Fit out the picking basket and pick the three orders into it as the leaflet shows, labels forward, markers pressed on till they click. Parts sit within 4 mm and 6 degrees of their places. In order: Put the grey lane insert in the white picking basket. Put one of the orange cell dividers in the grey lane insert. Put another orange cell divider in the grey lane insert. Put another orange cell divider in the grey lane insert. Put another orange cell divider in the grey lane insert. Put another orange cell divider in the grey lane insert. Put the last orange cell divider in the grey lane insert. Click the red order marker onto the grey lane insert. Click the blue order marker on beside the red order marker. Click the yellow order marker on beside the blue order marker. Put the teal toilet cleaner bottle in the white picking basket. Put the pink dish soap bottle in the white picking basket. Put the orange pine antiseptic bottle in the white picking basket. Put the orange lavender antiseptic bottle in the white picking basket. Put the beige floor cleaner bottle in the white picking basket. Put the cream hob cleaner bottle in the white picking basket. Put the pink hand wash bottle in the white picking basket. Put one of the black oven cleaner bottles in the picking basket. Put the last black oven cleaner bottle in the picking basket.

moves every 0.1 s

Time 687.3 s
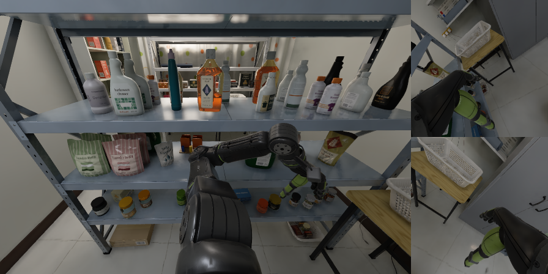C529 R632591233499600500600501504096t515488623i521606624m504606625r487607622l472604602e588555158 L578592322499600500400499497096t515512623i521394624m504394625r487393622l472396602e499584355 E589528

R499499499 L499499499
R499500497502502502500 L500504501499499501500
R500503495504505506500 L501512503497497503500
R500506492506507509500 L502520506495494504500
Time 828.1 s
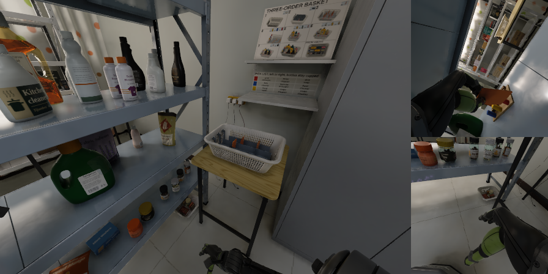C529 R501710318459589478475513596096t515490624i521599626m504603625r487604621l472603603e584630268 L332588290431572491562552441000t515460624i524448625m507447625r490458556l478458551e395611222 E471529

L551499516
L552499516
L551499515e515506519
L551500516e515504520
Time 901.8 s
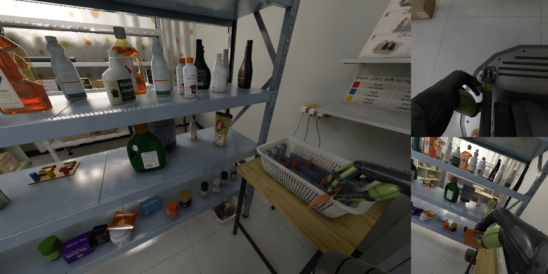C529 R582570306450584520458456579000t515540625i523552626m506554625r490543556l478542551e608608248 L458742213557582497573448457017t515470624i523438625m506437625r490459566l479461560e460627163 E471529

B483463491
B485467492
B486470493
B488474493
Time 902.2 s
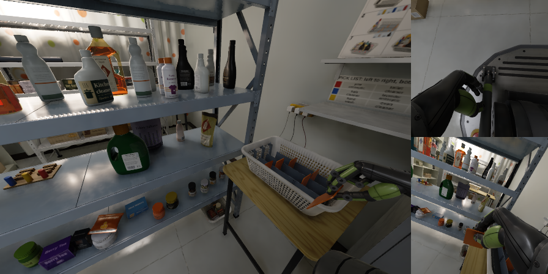C529 R582571306450584520458456579000t515540625i523552626m506554625r490543556l478542551e608608248 L458741213557582497573448457017t515470624i523438625m506437625r490459566l479461560e461627163 E471529

B490478494
B492482496
B494487497
B496491498
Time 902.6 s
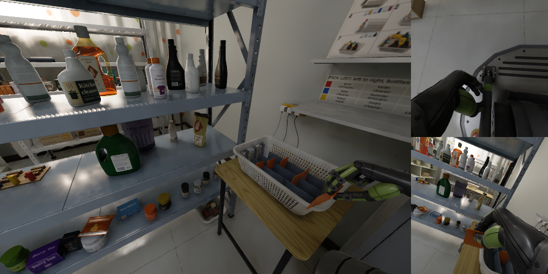C529 R582571306450584520458456579000t515540625i523552626m506554625r490543556l478542551e609608248 L458741213557582497573448457017t515470624i523438625m506437625r490459566l479461560e462627163 E471529

B498495498
hold
hold
hold
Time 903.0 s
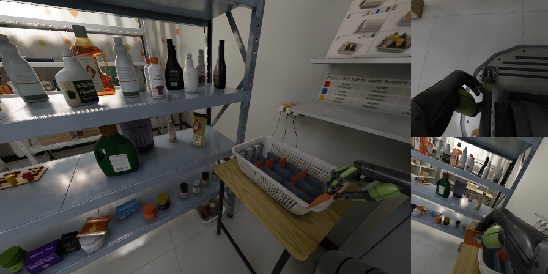C529 R582570306450584520458456579000t515540625i523552626m506554625r490543556l478542551e610608248 L458742213557582497573448457017t515470624i523438625m506437625r490459566l479461560e463627164 E471529

hold
hold
R499500514498500499500t503520491i498489495m499494497
R498502529495501498500
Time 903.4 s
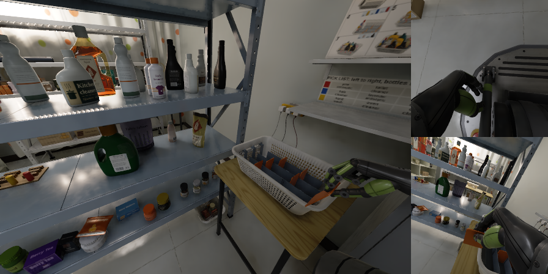C529 R582571310451585518457458580000t515540624i524552625m506554625r490543556l478542551e611607249 L458742213557582497573448457017t515470624i523438625m506437625r490459566l479461560e463627164 E471529

R497503540493501497500
R497503546492502496500
R497503549492502496500
R498503549492502496500
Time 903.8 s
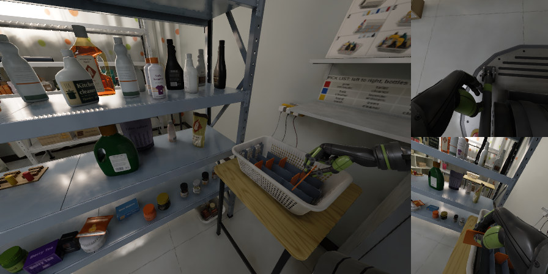C529 R582573330456589508457471585000t514540624i524551625m506554625r490543556l478542551e618597258 L458741213557582497573448457017t515470624i523438625m506437625r490459566l479461560e463627163 E471529

R498504550492502496500
R498504550492503496500
R499507549492503496500e507469528
R500510546493502496500e504471526
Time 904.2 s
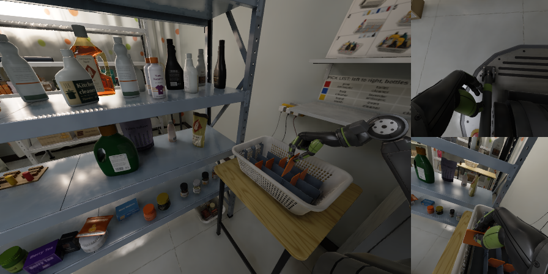C529 R582576350461592497458485590000t514540624i524551625m506554625r490543556l478542551e622584272 L458741213557582497573448457017t515470624i523438625m506437625r490459566l479461560e463627163 E471529

R503516539494502497500e501479521
R506520531496501498500
R509525522498501498500
R510528516499501499500
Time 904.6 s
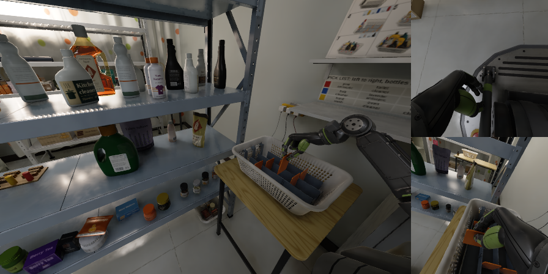C529 R586586362463593492459491591000t514540624i524551625m506554625r490543556l478542551e622577279 L458742213557582497573448457017t515470624i523438625m506437625r490459566l479461560e463627163 E471529

R510529511t505521492m500493497
R510529509
R510526507
R508521505e501501496
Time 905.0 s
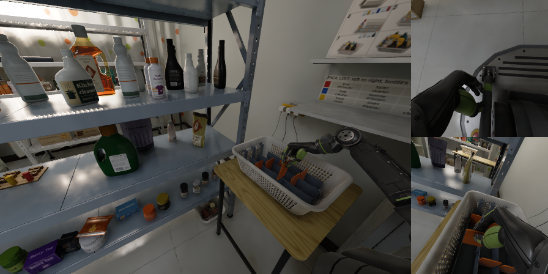C529 R590598366463593492459491591000t515540624i525551625m507554625r490543556l478542551e622579278 L458741213557582497573448457017t515470624i523438625m506437625r490459566l479461560e463627163 E471529

R504512503
hold
hold
hold
R497500499500501499500
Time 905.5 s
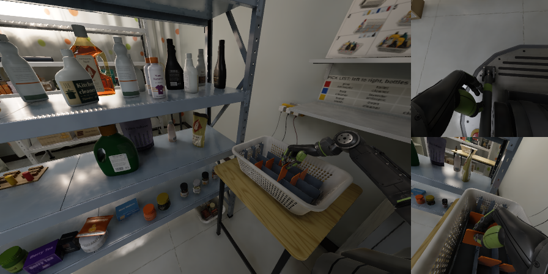C529 R591600367463593493459491591000t515540624i525551625m507554625r490543556l478542551e622579278 L458741213557582497573448457017t515470624i523438625m506437625r490459566l479461560e463627163 E471529

R495501498500502498500
R494502498500502498500
R495502498501502498500
R495503498500502498500
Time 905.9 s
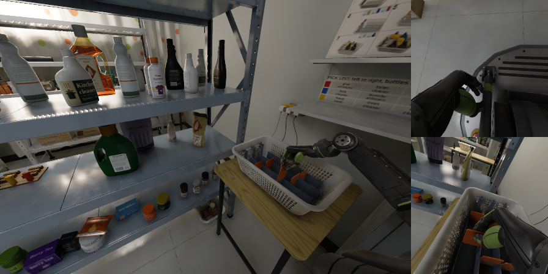C529 R589601366465594494462492592000t515540624i525551625m507554625r490543556l478542551e622580276 L458741213557582497573448457017t515470624i523438625m506437625r490459566l479461560e463627163 E471529

R497503499
R498504500
R499505500
R499505500
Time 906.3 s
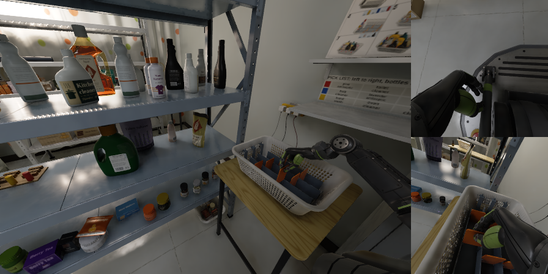C529 R589603365466594494463492592000t515540624i525551625m507554625r490543556l478542551e622580275 L458741213557582497573448457017t515470624i523438625m506437625r490459566l479461560e463627163 E471529

R499504500
R499504500
R499505501
R499505501
